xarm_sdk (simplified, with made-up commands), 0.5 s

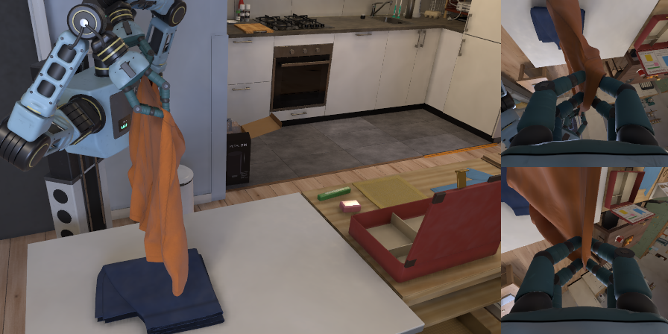R 417 -392 1329, 59 16 -79, 64 52 57, 0, tips 20 -9 130, 19 6 129, -19 6 129, -19 -8 130. L 257 -162 1328, 47 -32 -82, 77 61 20, 0, tips 19 8 128, 19 -4 128, -19 -5 129, -19 6 129. Base. Camera 806 -1224 1677, -20 86 -47, 97 24 4
right.set_servo_cartesian([416.7, -391.6, 1329.1, 144.1, 11.6, 120.9])
right.set_gripper_position(0)
right.move_thumb(19.6, -9.1, 129.8)
right.move_index(18.6, 5.9, 129.2)
right.move_middle(-18.6, 6.2, 129.4)
right.move_ring(-18.6, -8.2, 130.2)
left.set_servo_cartesian([256.6, -162.0, 1328.4, 166.4, 32.5, 121.2])
left.set_gripper_position(0)
left.move_thumb(19.0, 7.6, 128.1)
left.move_index(18.6, -3.7, 127.6)
left.move_middle(-18.6, -5.3, 128.7)
left.move_ring(-18.6, 6.1, 128.5)
base.move(0.0, 0.0, 0.0)

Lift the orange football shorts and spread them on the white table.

right.set_servo_cartesian([415.2, -399.1, 1286.7, 145.9, 10.6, 120.3])
right.set_gripper_position(2)
right.move_thumb(18.6, 17.1, 113.3)
right.move_index(18.6, -29.7, 100.6)
right.move_middle(-18.6, -29.4, 101.0)
right.move_ring(-18.6, 29.8, 100.5)
left.set_servo_cartesian([259.7, -165.1, 1283.8, 167.4, 30.8, 120.4])
left.move_thumb(18.4, -14.1, 114.8)
left.move_index(18.6, 27.1, 103.1)
left.move_middle(-18.6, 27.8, 102.3)
left.move_ring(-18.6, -27.0, 102.8)
base.move(0.1, 0.1, 0.0)
